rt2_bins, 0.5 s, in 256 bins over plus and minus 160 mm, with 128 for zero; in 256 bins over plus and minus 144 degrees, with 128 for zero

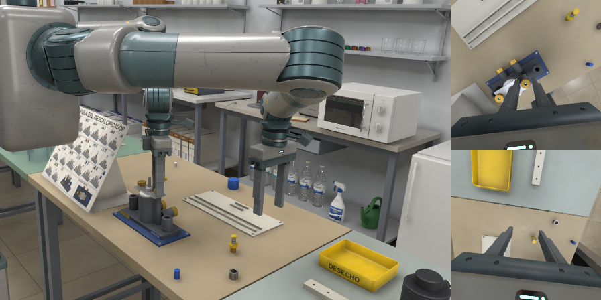R 497 -378 151, 0 0 -100, -100 0 0, 70. L 361 -78 131, 0 0 -100, -40 -92 -1, 33. Base. Camera -276 -1027 590, 66 70 -28, 74 -67 5

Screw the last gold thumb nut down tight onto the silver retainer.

0 128 128 128 128 128 128 115 128 128 128 128 128 182 189 128 128 128
